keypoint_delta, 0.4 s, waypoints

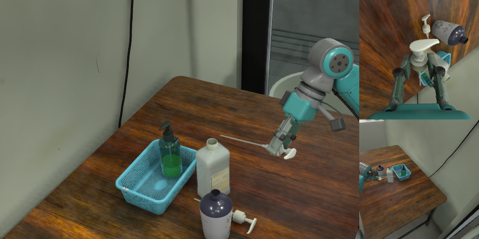R 184 663 762, -48 84 -25, -60 -52 -61, 30. Camera 1576, -4 60 80, 100 7 0

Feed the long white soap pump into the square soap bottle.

R509445513460461447495486494
